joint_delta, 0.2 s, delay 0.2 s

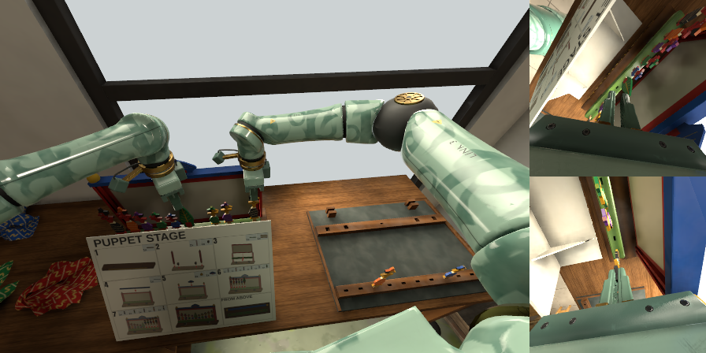R joints 91 24 -104 84 -115 90 -47, 492 -116 229, -1 0 -100, 98 -18 -1, 4. L joints 84 21 -88 81 117 -107 22, 501 92 261, 0 1 -100, 96 29 0, 11. Torso joints 482. Base. Camera 106 -25 684, 69 -22 -69, -31 -95 0

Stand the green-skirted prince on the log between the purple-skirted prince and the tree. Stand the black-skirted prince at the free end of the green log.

R493497498494499494500496 L500500500500501500500500 B500500500
